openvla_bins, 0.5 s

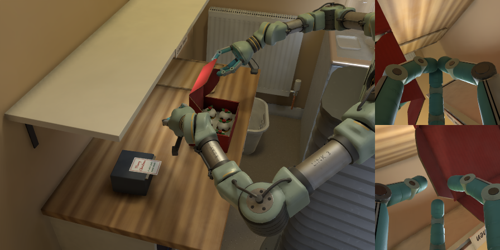R 114 -211 1353, -82 57 4, -18 -19 -96, 29, tips 0 -23 146, 20 11 146, -19 11 146. L -38 -22 1144, -28 -13 95, -95 20 -25, 2, tips 0 9 145, 5 -5 145, -8 -7 145. Base. Camera 886, 1 -77 -64

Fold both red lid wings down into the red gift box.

127 130 128 128 128 128 54 128 128 128 128 128 128 128 128 128 128 128 128 128 128 128 0 128 128 128 129 127 128 127 127 128 128 128 128
